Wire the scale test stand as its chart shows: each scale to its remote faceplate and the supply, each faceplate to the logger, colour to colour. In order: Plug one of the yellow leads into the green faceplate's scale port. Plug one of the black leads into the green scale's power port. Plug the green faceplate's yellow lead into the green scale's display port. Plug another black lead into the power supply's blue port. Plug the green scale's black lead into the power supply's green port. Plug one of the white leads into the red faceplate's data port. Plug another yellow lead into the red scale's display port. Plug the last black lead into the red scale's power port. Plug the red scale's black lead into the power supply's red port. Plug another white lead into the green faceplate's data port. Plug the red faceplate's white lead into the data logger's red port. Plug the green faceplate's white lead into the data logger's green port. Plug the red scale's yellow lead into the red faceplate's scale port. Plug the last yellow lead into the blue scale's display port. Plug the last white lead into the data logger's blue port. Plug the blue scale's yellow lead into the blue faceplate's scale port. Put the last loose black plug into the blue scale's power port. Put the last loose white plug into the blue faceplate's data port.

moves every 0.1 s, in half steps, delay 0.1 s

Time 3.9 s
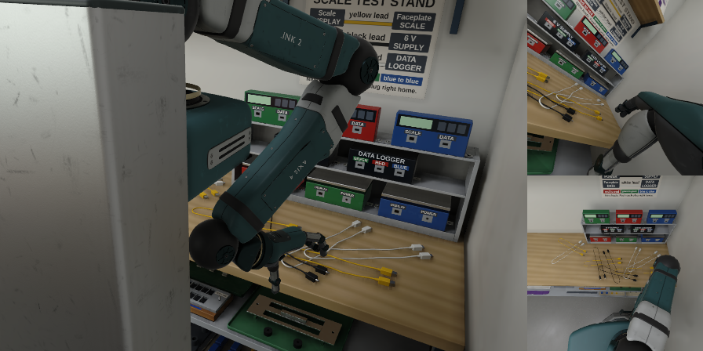C522 R521610410537588530573453549096t515488623i521606624m504606625e534514414

hold
Rm500498500
Ri498500500m500481499
Ri496500500m500456485
Ri495500500m501444462
Ri496500500m502457456
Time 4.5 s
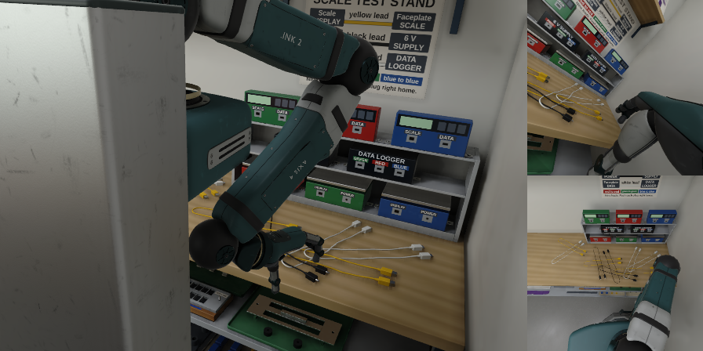C522 R521610410537588530573453549082t515488623i518606624m504563611e534514414

Rm502480467
hold
Rm501498493
Rt500501501i500498501m500500495
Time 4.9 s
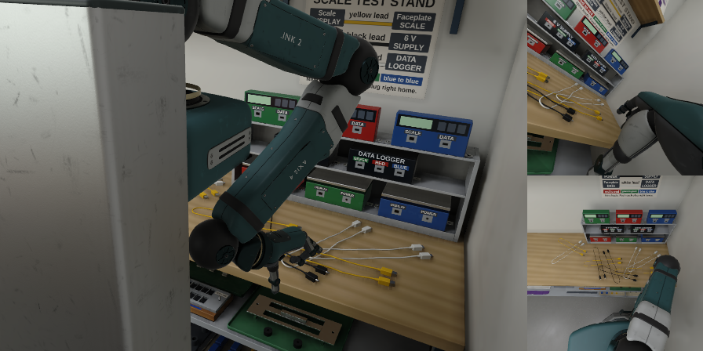C522 R521610410537588530573453549072t515488623i516605624m506543578e534514414

R500498512500496500500t500511501i500483501
R500496528501492502500t500512501i500484501
R501490557500484504500t500513501i500487500
R498484589500476507500t500509501i500489500
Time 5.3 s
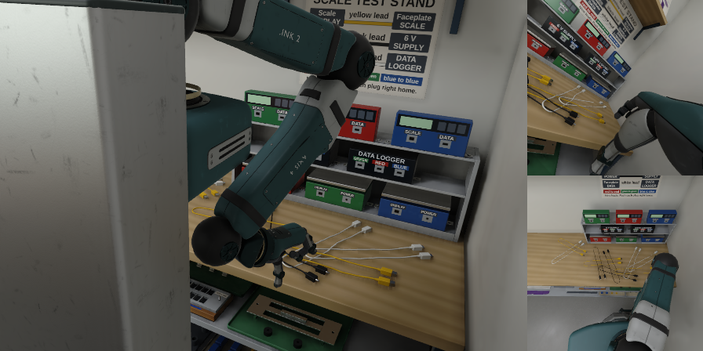C522 R521609417534589532571454553053t515499625i516589625m506544574e531509419

R491476612499472510500i499487500
R480470620500472512500t500503498i500487500
R468466620500472512500t500507499i500488500
R456462616497472511500t500510500i500495500
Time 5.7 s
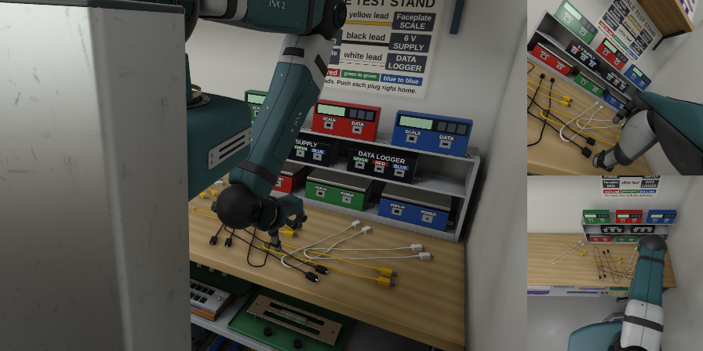C522 R517603442519591537561459568038t515506625i515575625m506544574e517489434

R444456611496472509500t500511500i500495500
R434452605498472508500t500511500
R424450597498474508500t500510500i500497500
R416448590496474509500t500501500i500496500
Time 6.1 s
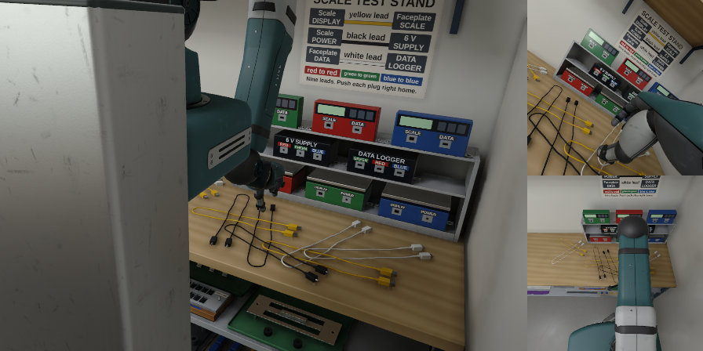C522 R504594465506593538549465580023t515519625i515570625m506544574e499470440

R410446580495474507500t500510498i501487497m500500498
R402442571495474507500t500504499i500496499m500499500
R397440562495476507500t501514497i501490497m500500498
R395440554495476507500t500500501i499508502m500500501
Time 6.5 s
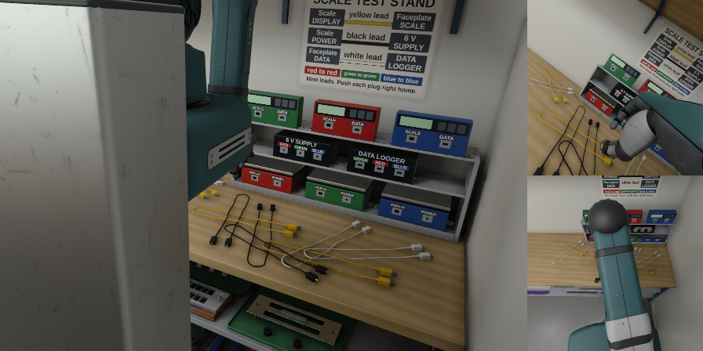C522 R483581480494594534534470589012t516526623i516562624m506543573e480453438

R392438544495476507500
R388436535494476506500
R384436523494478506500
R383434514494478506500
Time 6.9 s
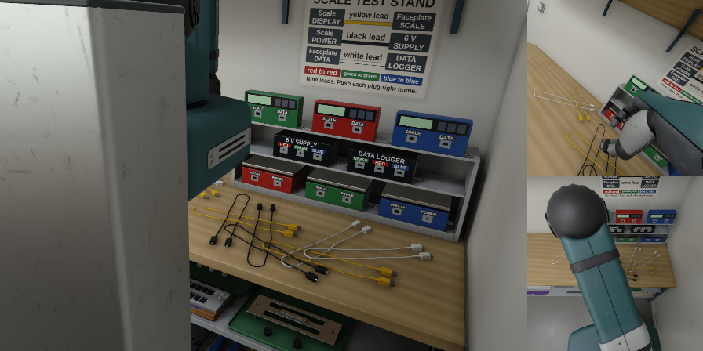C522 R459568488485595528519476595017t515525624i515569626m506544574e466439429

R384432507494478506500
R385432497494478506500
R385432486493478504500
R386432478493478504500
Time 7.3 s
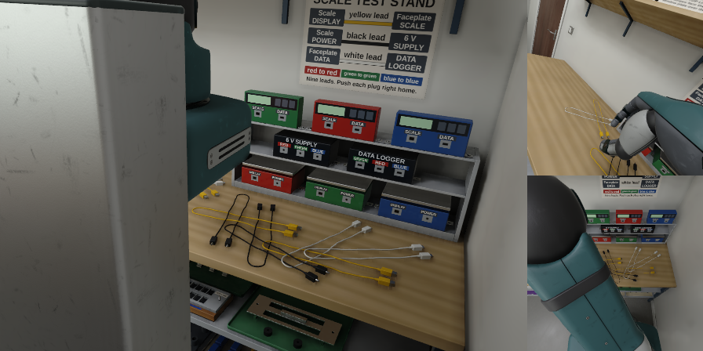C522 R435553487478596520504481598017t515525625i515569626m506544574e456428416

R388430470493478504500
R392430461493478504500
R395430450492478502500
R400430443492478502500
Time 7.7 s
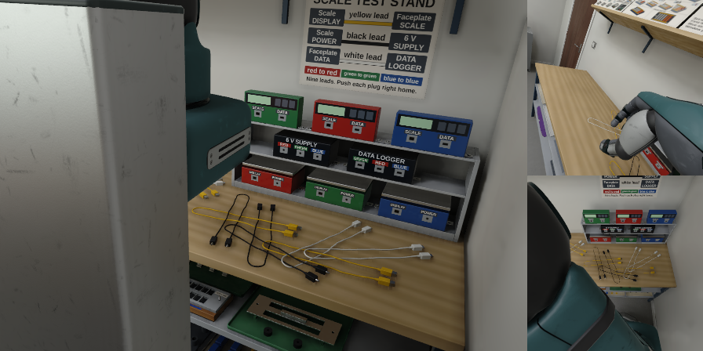C522 R412538479474596511488486598017t515525625i515569626m506544574e452419401

R405430435492480502500
R410432429492480502500
R415432422492478502500
R422430413491478501500
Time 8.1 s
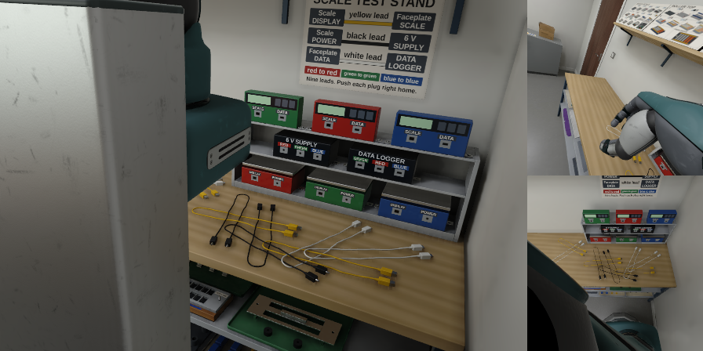C522 R394523464472596502473491596017t515525625i515569626m506544574e453413385

R430432411493480500500
R437438412493480500500
R449450428494484501500
R464466449496490500500
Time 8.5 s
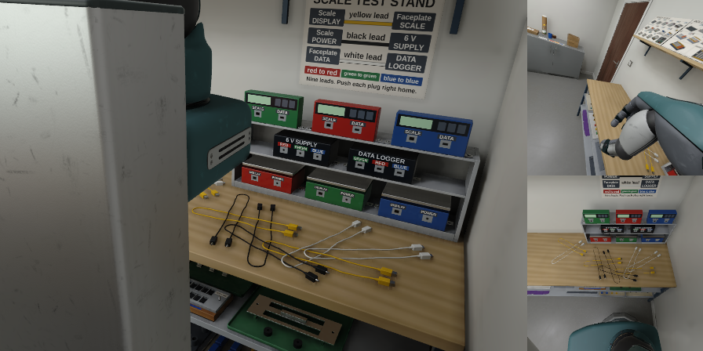C522 R381509447473596493460495591017t515525625i515569626m506544574e459410373

R478482471497494499500
R489494488
hold
R498500497
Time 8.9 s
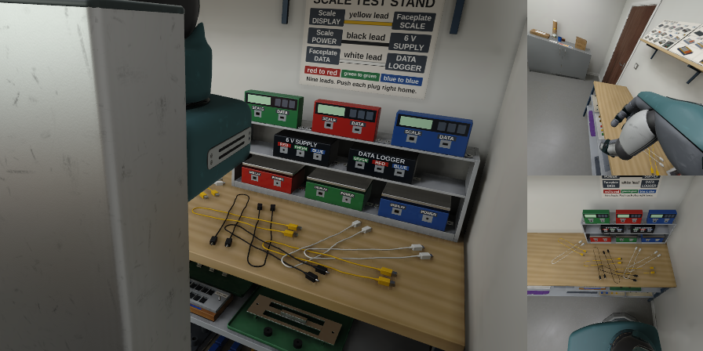C522 R378507443473596491457496590017t515525625i515569626m506544574e460410371

R499500498500500500500
R499502498
R500508500e500508500
R500516500e500518500
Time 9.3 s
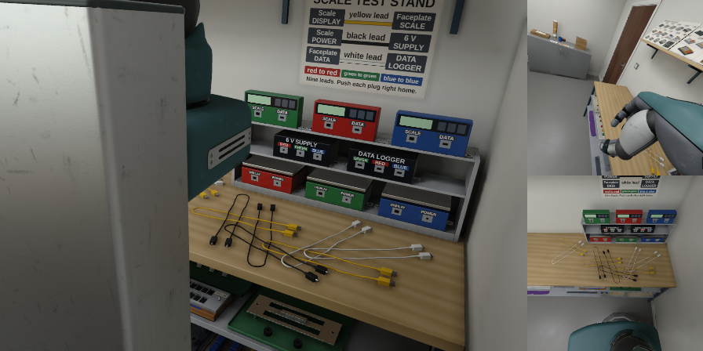C522 R378508443473596491457496590017t515525625i515569626m506544574e460411371

R500524500e502526499
R500532500e502534499
R500540500e500540500
R500546500e498542501
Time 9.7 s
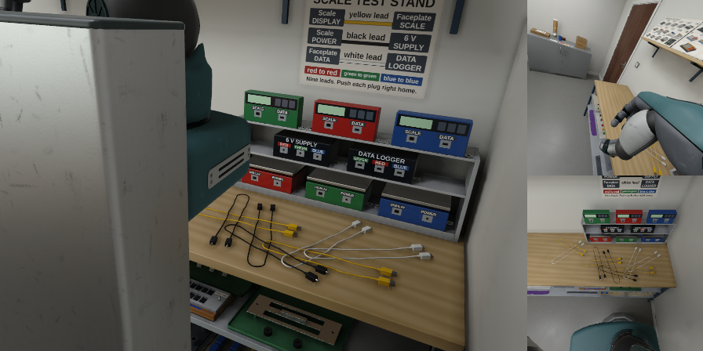C522 R378515443473596491457496590017t515525625i515569626m506544574e460418371

R500552500e496542505
R500550500e498542504
R500542500e500542500
R502542499e500542500
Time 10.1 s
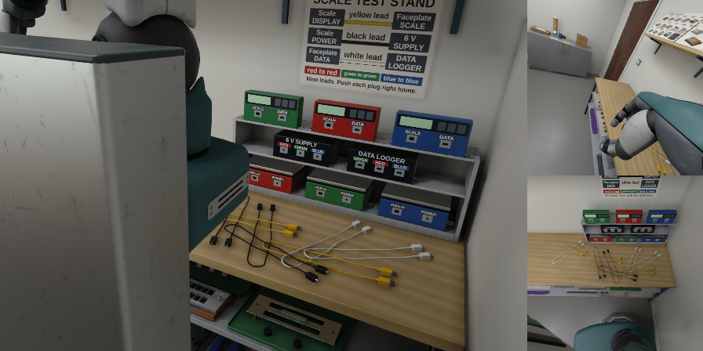C522 R378526443473596491457496590017t515525625i515569626m506544574e460427372

R502540499e502540499
R500540500e500540500
R500538500e502540499
R500540500e500540500
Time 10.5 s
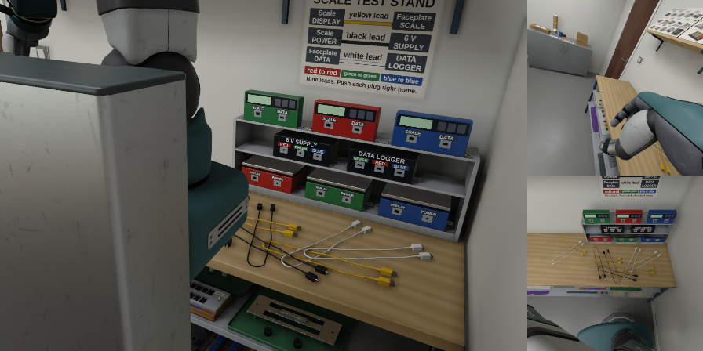C522 R378535443473596491457496590017t515525625i515569626m506544574e460436372

R500538500e500540500
R500538500e502540499
R500540500e500542500
R500540500e500542500
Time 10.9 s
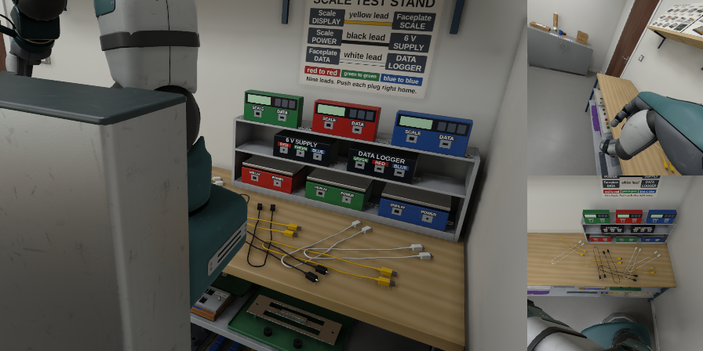C522 R378544443473596491457496590017t515525625i515569626m506544574e460445372

R500542500e500542500
R500540500e500542500
R502542499e500542500
R502544499e500542500
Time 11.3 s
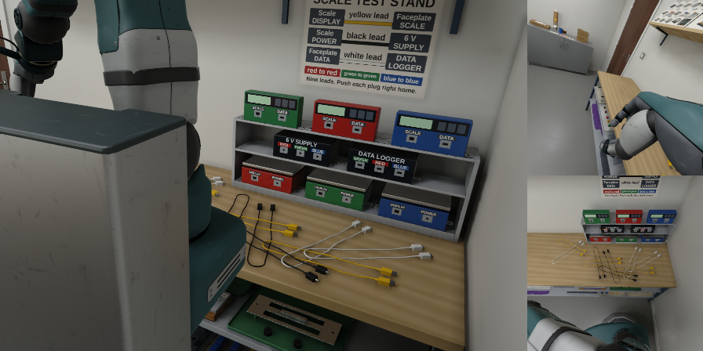C522 R378553443473596491457496590017t515525625i515569626m506544574e460454372

R500544500e498542501
R500538500e500540500
R500538500e500540500
R500538500e500540500
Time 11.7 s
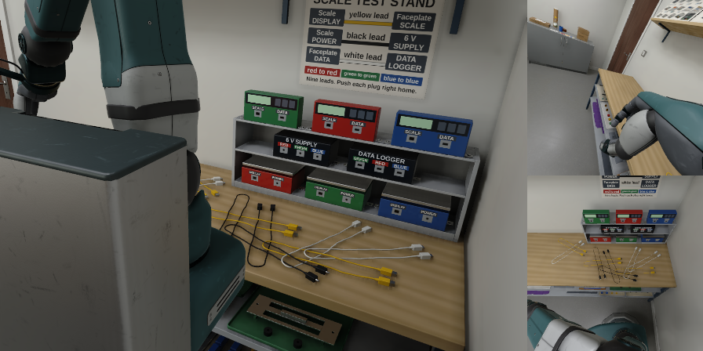C522 R378562443473596491457496590017t515525625i515569626m506544574e460463372

R500538500e502540499
R500538500e502540499
R500542500e500540500
R500542500e500540500
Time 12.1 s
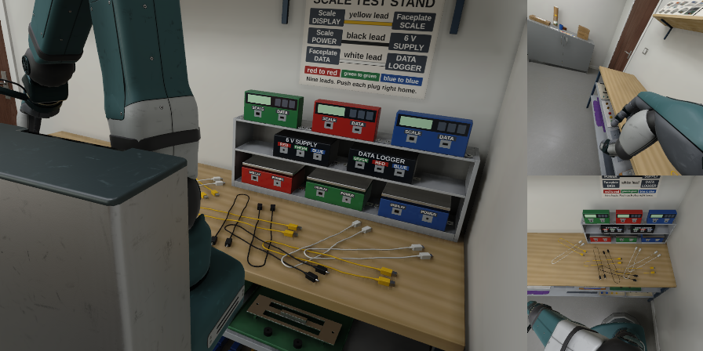C522 R378570443473596491457496590017t515525625i515569626m506544574e460472372

R500540500e500540500
R502538499e502540499
R502534499e502540496
R500526500e506538494
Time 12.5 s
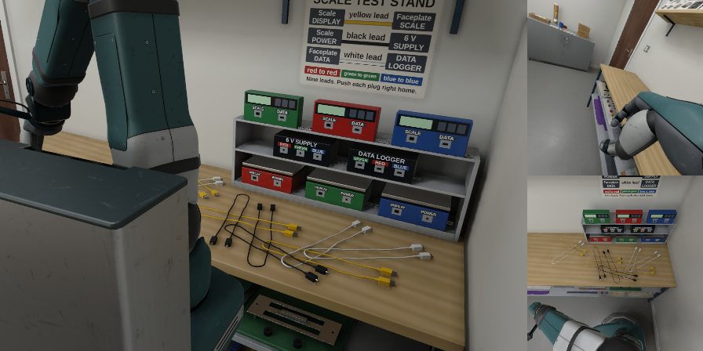C522 R378579443473596491457496590017t515525625i515569626m506544574e460481372

R500516500e504526495
R500510500e502512499
hold
hold
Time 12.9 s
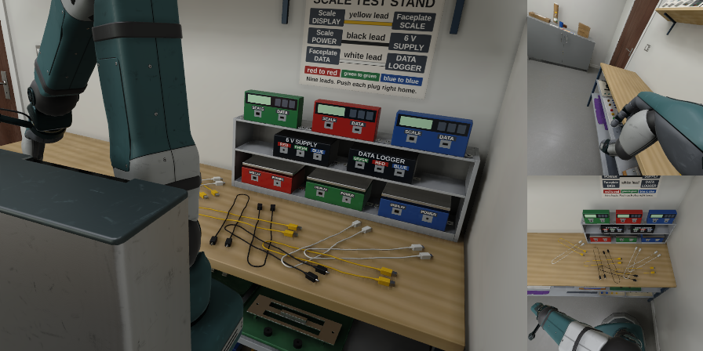C522 R378581443473596491457496590017t515525625i515569626m506544574e461485371

hold
hold
B504500500
B516500500
B532500500
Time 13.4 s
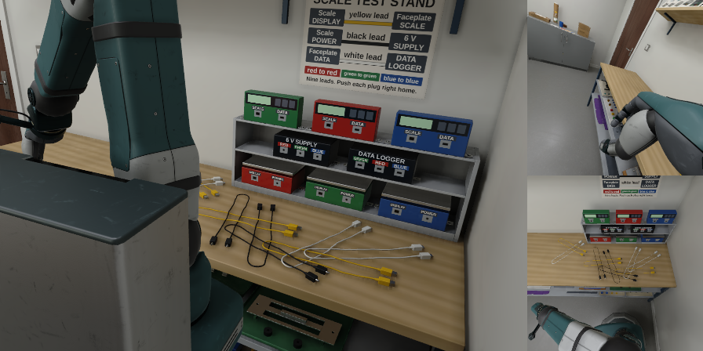C522 R379581444473596491457496590017t515525625i515569626m506544574e461485374

B544500500
B549500500
B547500500
B537500500
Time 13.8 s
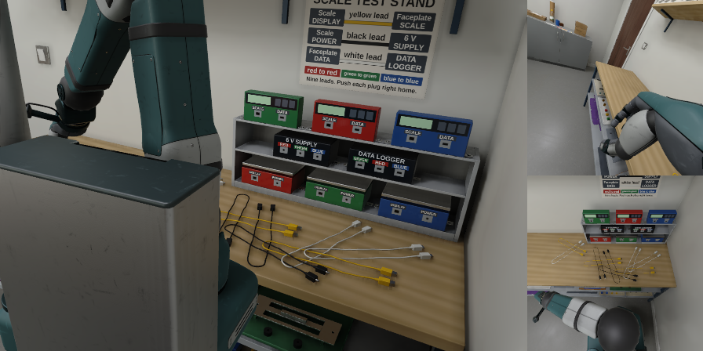C522 R386581462473596491457496590017t515525625i515569626m506544574e469485392

B522500499
hold
B501500495
B500500488
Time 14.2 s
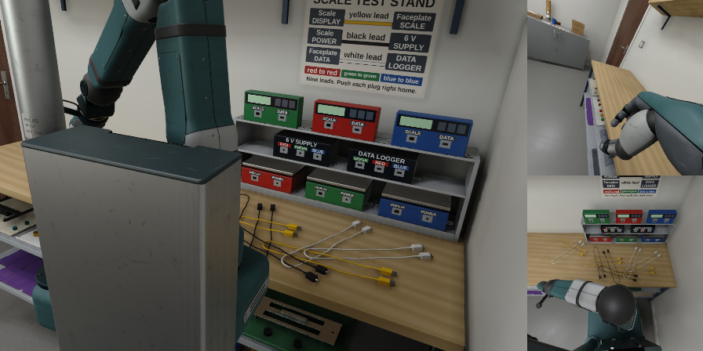C522 R389581470473596491457496590017t515525625i515569626m506544574e471485398

B501500481
B502500474
B503500468
R503500501 B503500462
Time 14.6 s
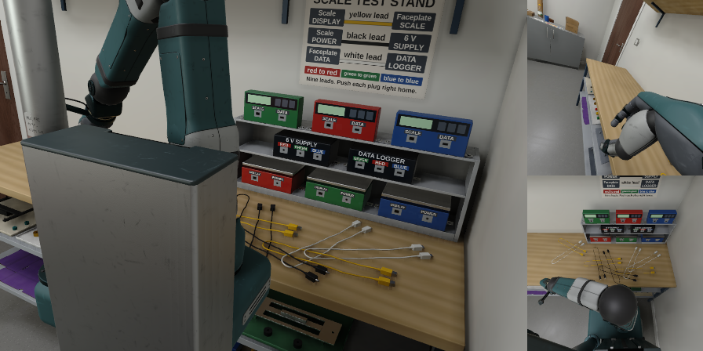C522 R395581475473596493463496593017t515525625i515569626m506544574e473485398

B503500457
B504500451
B504500445
R501500502 B505500440
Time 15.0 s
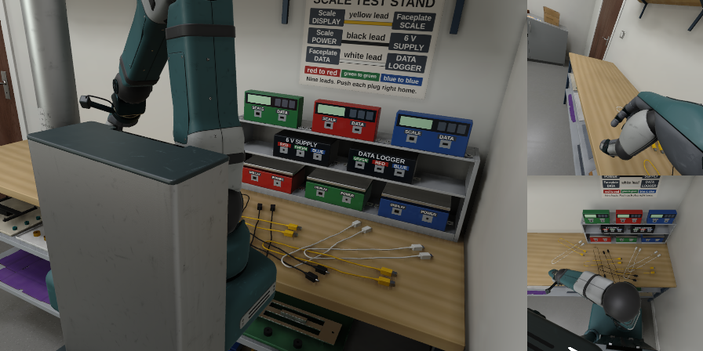C522 R410581486472596497476496597017t515525625i515569626m506544574e476485399

B505500436
B506500432
B506500428
B506499425
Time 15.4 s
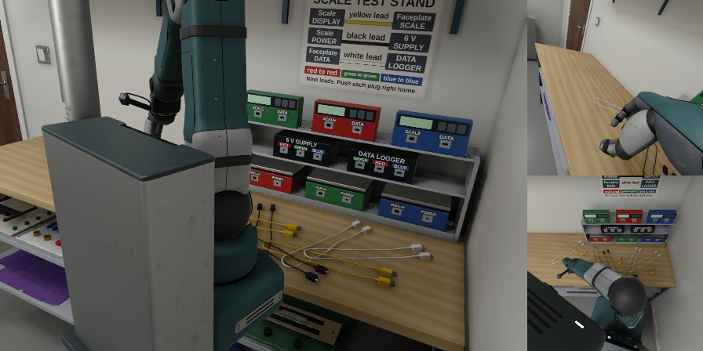C522 R434581498472596503496496600017t515525625i515569626m506544574e482485400

B506499422
B507499419
B507499418
B507499417
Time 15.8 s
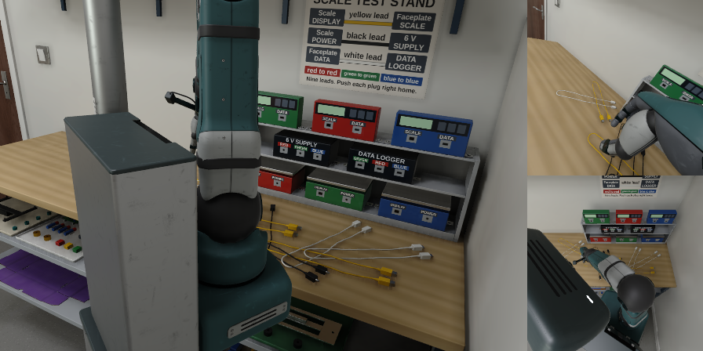C522 R465581506473596509520496598017t515525625i515569626m506544574e488485399

R502500499 B506499416
B506499416
B507499416
B507499417
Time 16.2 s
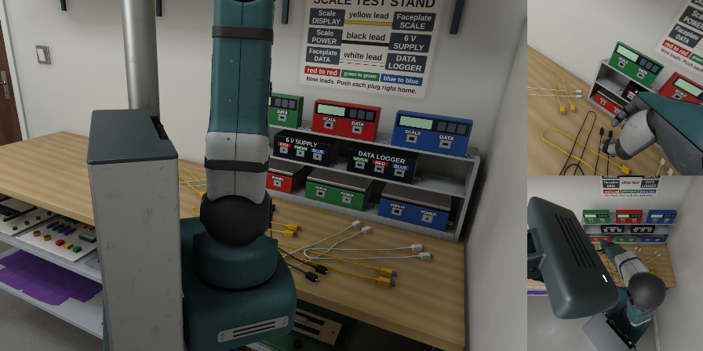C522 R500581506477596516544496590017t515525625i515569626m506544574e495485397

B507499418
B506499420
B506499422
B506499425
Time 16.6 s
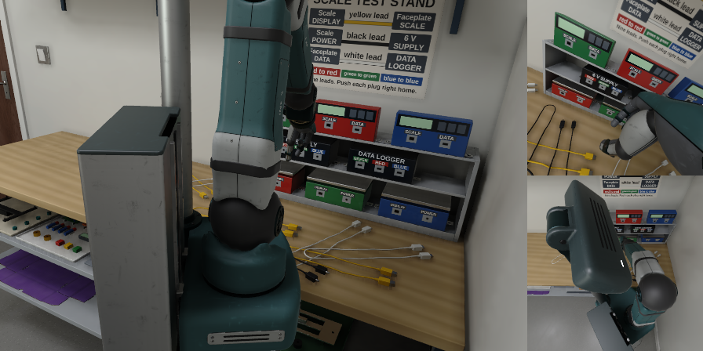C522 R532581498481596521565496576017t515525625i515569626m506544574e500485393

B506499429
B505499433
B505499437
B505499441
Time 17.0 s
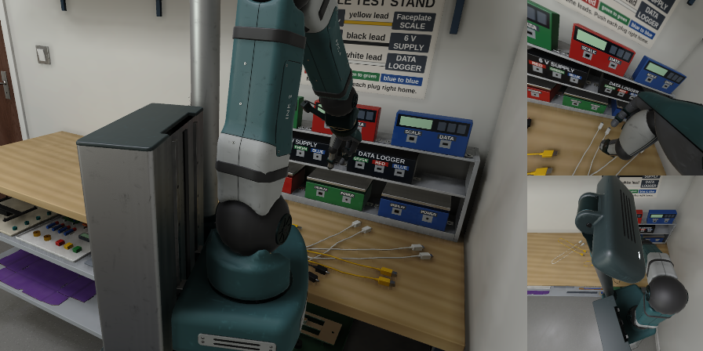C522 R557581484486596525580496560017t515525625i515569626m506544574e504485389

R500500500 B504499446
B503499452
B503499457
B503499463
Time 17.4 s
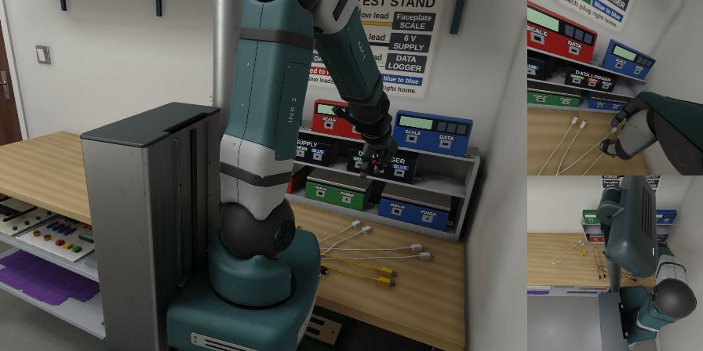C522 R574581471490596527588496547017t515525625i515569626m506544574e506485385

B502499469
B502499476
R498498501 B501499482
R498500501 B501499489
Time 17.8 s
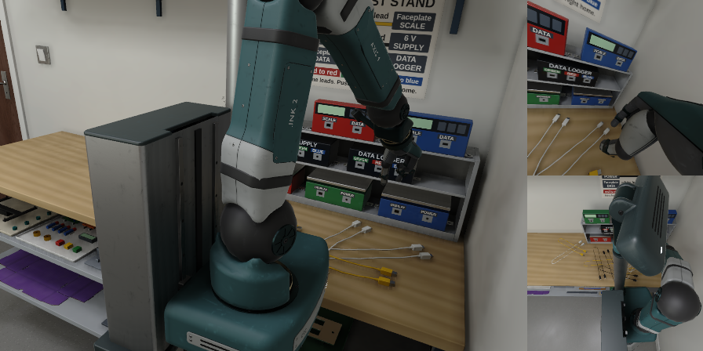C522 R582581462492596527592496539017t515525625i515569626m506544574e507485383

R498500501
hold
hold
B497500499
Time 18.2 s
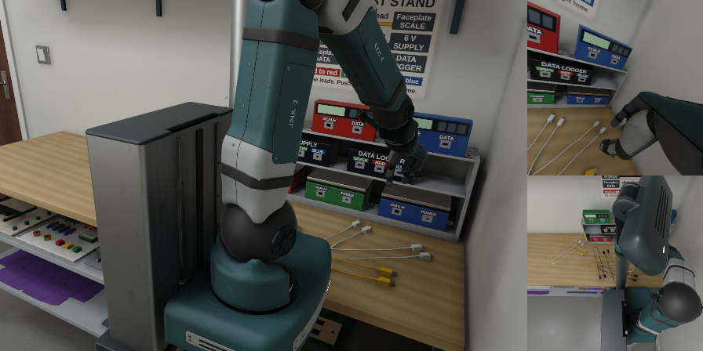C522 R583581461493596527592496538017t515525625i515569626m506544574e507485383

B486500496
B470500492
B456501485
B449501481
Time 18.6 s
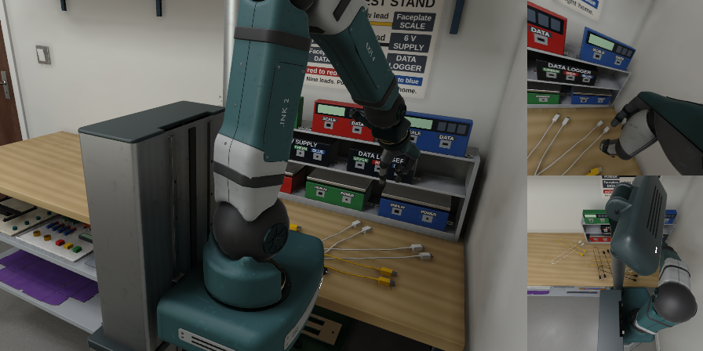C522 R575581465492596528593496538017t515525625i515569626m506544574e496485388

B447502482
B452502483
B461502488
B477501493
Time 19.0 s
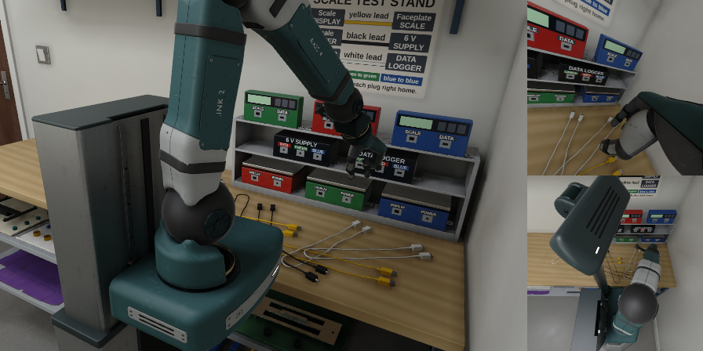C522 R559581470494596528594496533017t515525625i515569626m506544574e478485396

B489501498
B487501502
B473501505
B458501505
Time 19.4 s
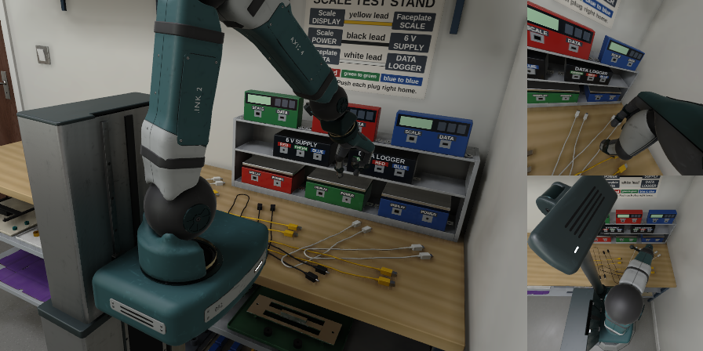C522 R554582472494596528594497533017t515525625i515569626m506544574e471485400

B449501506
B447501507
B450501507
B459501506
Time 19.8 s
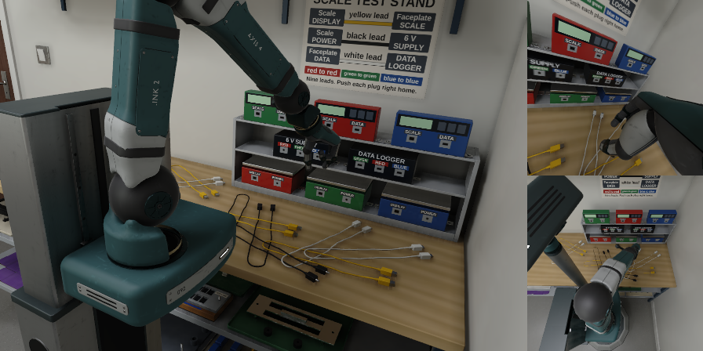C522 R533581484494596528594496534017t515525625i515569626m506544574e451485410

B472501505
B488501504
hold
hold
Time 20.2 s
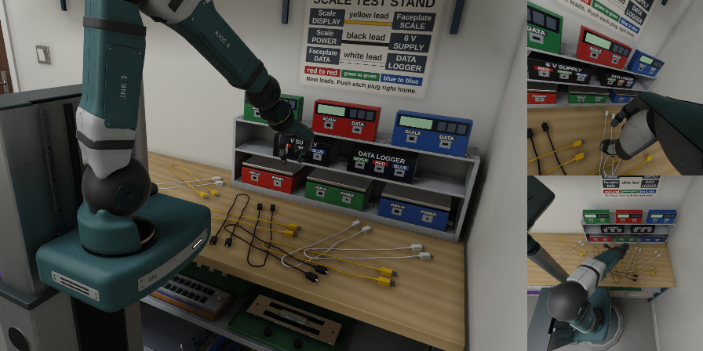C522 R523581490494596528594496535017t515525625i515569626m506544574e444485414

hold
hold
hold
hold
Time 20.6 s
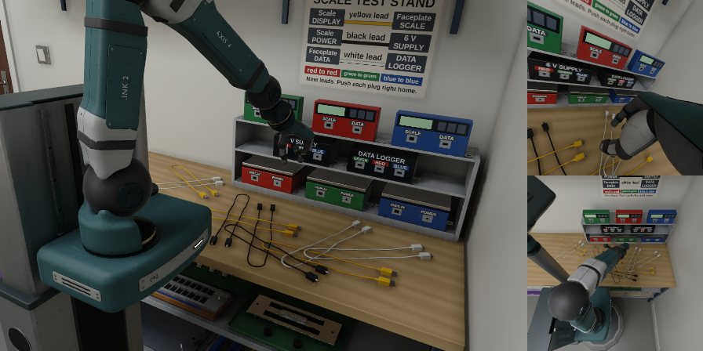C522 R523581489494596528594496535017t515525625i515569626m506544574e445485414

R502502508502508511500 B500500500
R505506520502520524500
R507522528503536542500
R508538530502552555500
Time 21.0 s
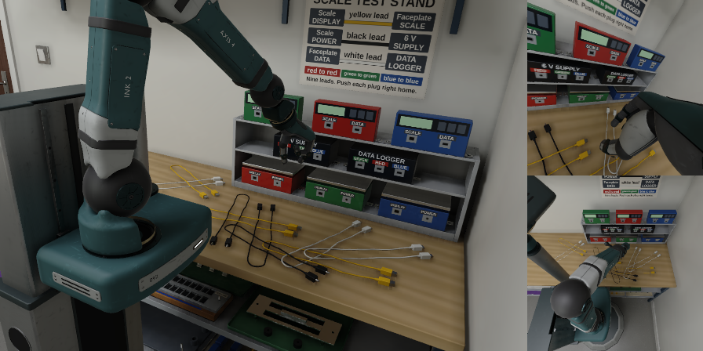C522 R524583492484594530596508525017t515525625i515569626m506544574e450486418

R509554527498564557500
R508566521494570557500
R505570516487574554500
R502572515481576548500
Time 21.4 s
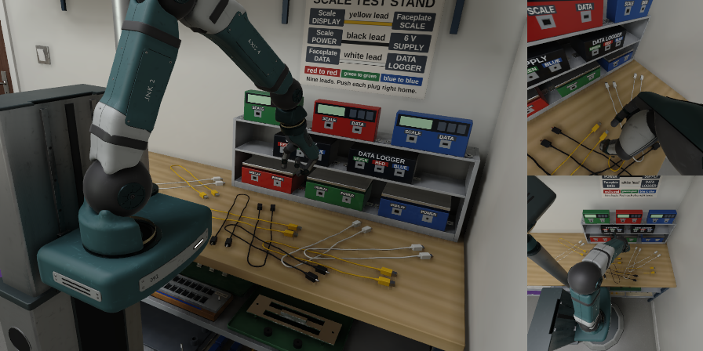C522 R524595498463583541585548478017t515525625i515569626m506544574e464491431

R502572515477578544500
R503570517471576538500
R502568520465576532500
R499568522459574526500
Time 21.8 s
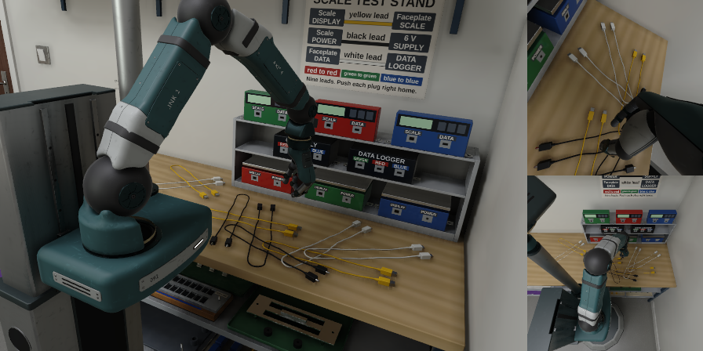C522 R525610502464581547539559429017t515525625i515569626m506544574e477504446

R498570524452574521500
R500570528446572515500
R499568531444566507500
R499564531444558503500
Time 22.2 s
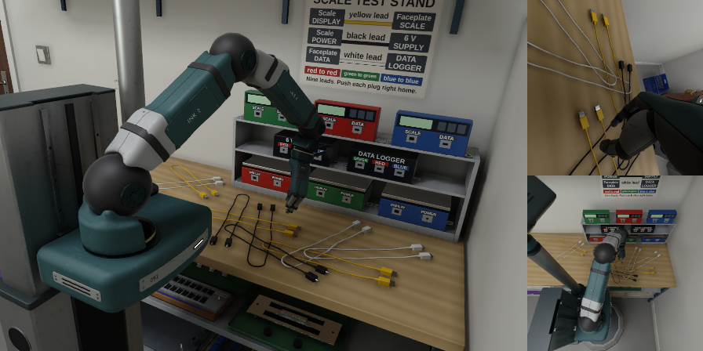C522 R525626507475592531485528405017t515525625i515569626m506544574e488527463

R501548522456540500500
R501532513473524497500
R500514504487512498500
R501504502495504499500
